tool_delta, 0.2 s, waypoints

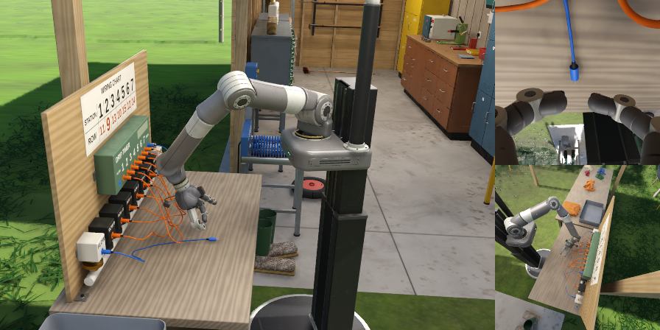R -142 931 1670, 44 90 5, 6 -8 99, 22, tips 0 -23 158, 30 125 157, 0 22 160, -30 124 157. Base. Camera 1005, 1 38 93, 100 -3 0

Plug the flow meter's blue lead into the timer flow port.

R499499507500500499499t500499500i500500500m500500500r500500500 B500500500
